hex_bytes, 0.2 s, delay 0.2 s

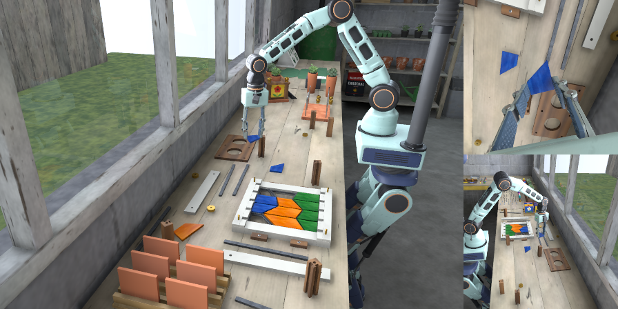R 93 556 1362, -1 100 1, -97 -1 -25, 51. Base. Camera 708, 0 43 90, 100 -1 0

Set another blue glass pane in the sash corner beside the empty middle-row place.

A5D9228148077F14ABAB1800800800
